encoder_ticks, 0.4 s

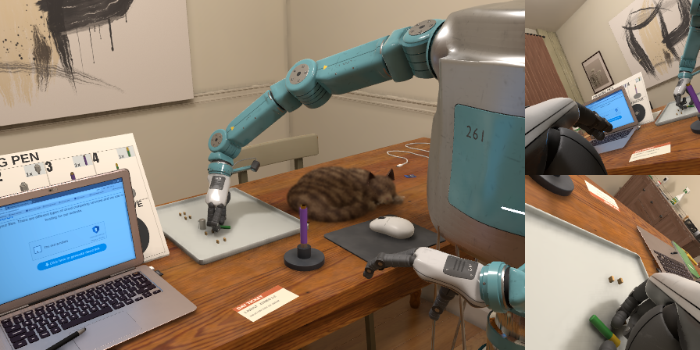R joints 68 65 -112 37 -8 57 60, 426 -576 3, 7 -5 -100, 60 80 0, 9, tips 17 30 106, 18 64 108, 6 44 74. L joints 26 52 -66 124 -2 -8 60, 342 27 113, 12 -66 -74, -61 54 -58, 96, tips 15 12 123, 21 -106 124, 4 -106 125. Torso joints 296. Base. Camera 823 566 535, -40 -86 -31, -90 43 -4
2818,2782,772,2472,1954,2699,2730,9,17,30,106,18,64,108,6,44,74,2342,2644,1294,3464,2025,1956,2725,96,15,12,123,21,-106,124,4,-106,125,296,0,0,2048

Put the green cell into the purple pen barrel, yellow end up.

2810,2775,776,2460,1960,2703,2724,5,17,33,106,18,61,107,6,44,74,2342,2643,1294,3464,2025,1956,2725,96,15,12,123,21,-106,124,4,-106,125,296,0,0,2048
